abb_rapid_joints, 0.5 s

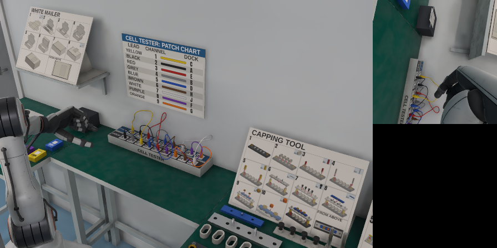R joints -39 -5 130 -104 71 32, 548 74 178, 31 -81 -50, 95 32 6, 57, tips 21 13 177, 21 120 178, 8 62 106, -14 57 94, -30 55 85. Torso joints 380. Base. Camera -620 -691 983, 83 26 -49, 29 -96 -1
MoveAbsJ [-38.6,-5.2,130.4,-103.5,70.8,32.1], vmax, fine, tool0;
g_MoveTo 57.4;
Set_thumb [21.2,12.5,176.7];
Set_index [21.1,120.4,178.0];
Set_middle [8.4,62.0,105.5];
Set_ring [-13.8,56.8,94.0];
Set_little [-30.0,55.3,84.6];
Set_torso [380.0];
Set_base [0.0,0.0,0.0];

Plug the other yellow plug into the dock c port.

Stop;
